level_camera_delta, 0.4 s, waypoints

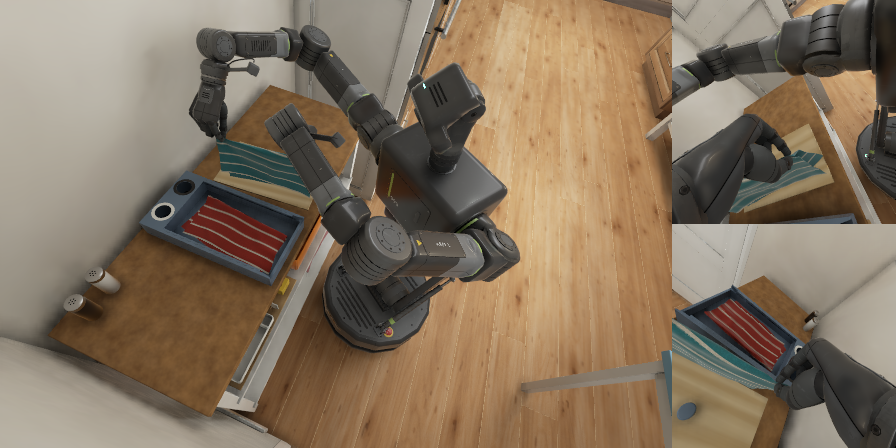R -258 637 658, 4 100 0, -31 1 -95, 0, tips 14 37 124, 17 50 125, 6 45 63, -10 43 56, -22 41 51. L -20 636 596, 1 100 0, -18 0 -98, 0, tips 14 -41 123, 17 -55 124, 6 -45 63, -10 -43 56, -22 -42 51. Base. Camera 834, 8 85 53, 100 -9 0

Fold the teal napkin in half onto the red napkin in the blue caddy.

R500500500t502513495i502488495m500499500r500500501l500500500 L500500500500500500500t502489496i501509497r500500500l500500500 B500500500
